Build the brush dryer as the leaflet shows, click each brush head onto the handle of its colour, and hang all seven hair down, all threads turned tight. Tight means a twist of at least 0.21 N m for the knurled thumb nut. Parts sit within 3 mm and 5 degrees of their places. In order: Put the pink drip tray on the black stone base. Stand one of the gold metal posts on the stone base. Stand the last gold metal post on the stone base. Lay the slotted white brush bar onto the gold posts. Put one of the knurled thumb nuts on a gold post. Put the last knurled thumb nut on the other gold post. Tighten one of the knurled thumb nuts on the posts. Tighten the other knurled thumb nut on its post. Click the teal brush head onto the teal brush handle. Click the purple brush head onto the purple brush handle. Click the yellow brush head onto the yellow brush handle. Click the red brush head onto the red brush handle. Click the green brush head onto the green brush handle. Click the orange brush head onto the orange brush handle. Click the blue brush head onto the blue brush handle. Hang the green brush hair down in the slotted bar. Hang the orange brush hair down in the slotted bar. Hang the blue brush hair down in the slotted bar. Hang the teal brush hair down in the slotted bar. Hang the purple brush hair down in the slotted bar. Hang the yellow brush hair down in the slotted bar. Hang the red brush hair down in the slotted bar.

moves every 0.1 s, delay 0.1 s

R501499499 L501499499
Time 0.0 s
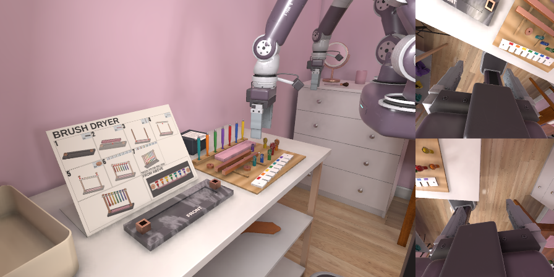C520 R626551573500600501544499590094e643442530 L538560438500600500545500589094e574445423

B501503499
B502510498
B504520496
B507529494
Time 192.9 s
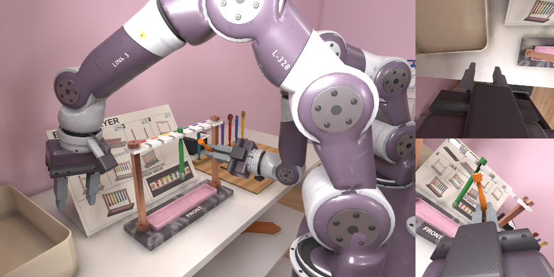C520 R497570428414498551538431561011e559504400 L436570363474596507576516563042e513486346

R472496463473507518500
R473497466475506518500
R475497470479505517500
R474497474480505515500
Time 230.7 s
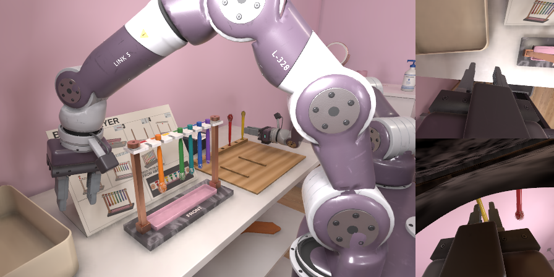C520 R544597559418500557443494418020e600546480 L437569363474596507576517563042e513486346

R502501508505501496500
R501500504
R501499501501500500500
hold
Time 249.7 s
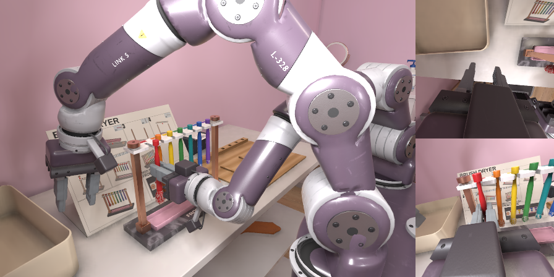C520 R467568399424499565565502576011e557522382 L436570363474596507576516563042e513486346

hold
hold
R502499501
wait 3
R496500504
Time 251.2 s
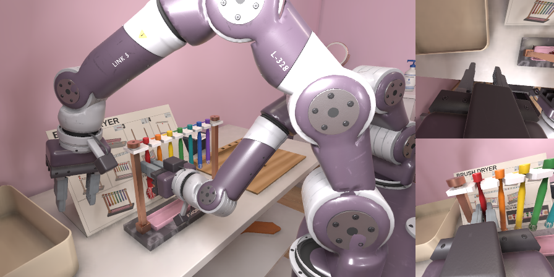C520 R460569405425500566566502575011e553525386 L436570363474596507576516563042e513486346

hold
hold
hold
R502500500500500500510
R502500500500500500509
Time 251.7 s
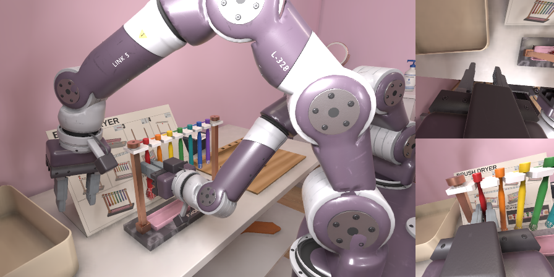C520 R460570405424500566566502576011e553525386 L437570363474596507576516563042e513486346

hold
hold
R504499498
R508499494
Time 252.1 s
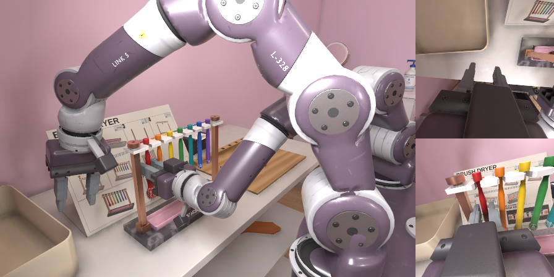C520 R460570405424500566566502576020e553525386 L436570363474596507576516563042e513486346

R514499489
R519498485
R517498486
R512499491
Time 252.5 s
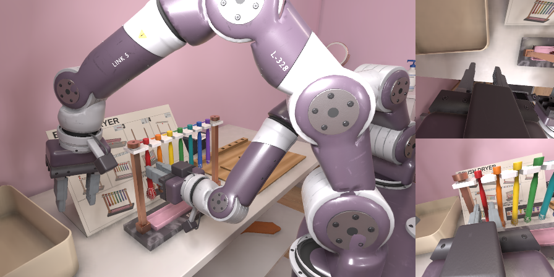C520 R466570400424500565565502576020e555524383 L437570363474596507576516563042e513486346

R508500494
R507499496
R506498497
hold
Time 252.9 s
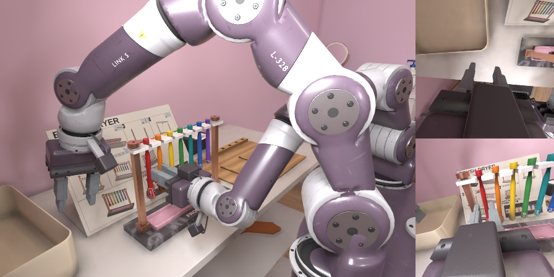C520 R469570397424500565565502576020e557523381 L436570363474596507576516563042e513486346

hold
R501499500
hold
R505497501500500500540
R512493503500500500540
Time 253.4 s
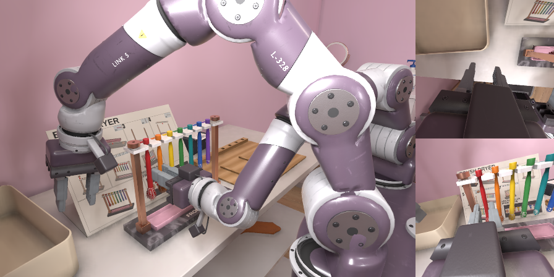C520 R470570397424500566566502576025e558522381 L436570363474596507576516563042e513486346

R520489505500500500540
R527486506500500500538
R527486506
R520489506
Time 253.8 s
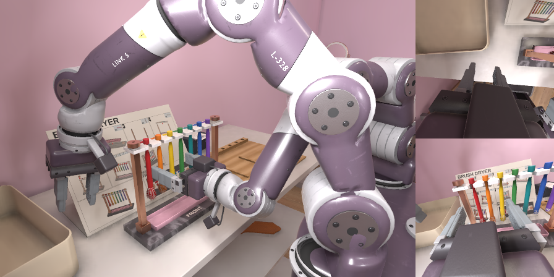C520 R478565399424500565565502576094e563516382 L437570363474596507576516563042e513486346

R514492504
R510495503
R507496502
hold
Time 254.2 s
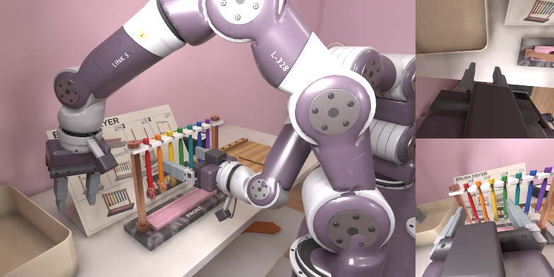C520 R484563401424500565565502576094e567511384 L436570363474596507576516563042e513486346

hold
hold
hold
hold
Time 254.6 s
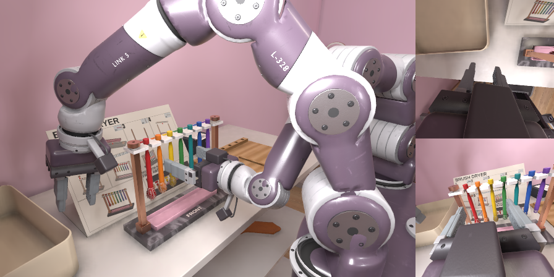C520 R484562401424500565565502576094e568511384 L437570363474596507576516563042e513486346

hold
hold
hold
hold
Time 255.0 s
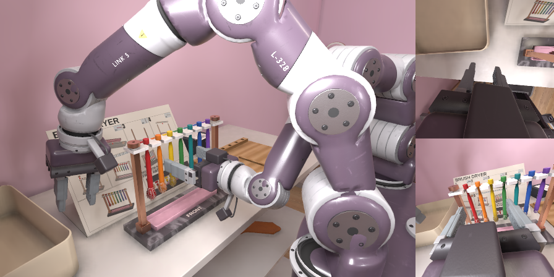C520 R484562401424500565565502576094e568511384 L437570363474596507576516563042e513486346

done
